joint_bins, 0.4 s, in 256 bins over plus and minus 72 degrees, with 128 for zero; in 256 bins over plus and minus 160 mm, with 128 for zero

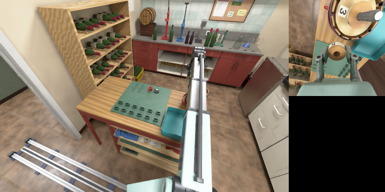R joints 25 103 173 173 0 -102 71, 765 -333 270, 1 0 -100, -99 11 -1, 48. Torso joints 623. Base. Camera 37 157 828, 72 -11 -69, -15 -99 0

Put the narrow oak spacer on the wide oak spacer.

136 136 128 128 128 120 120 103 128 128 128 128
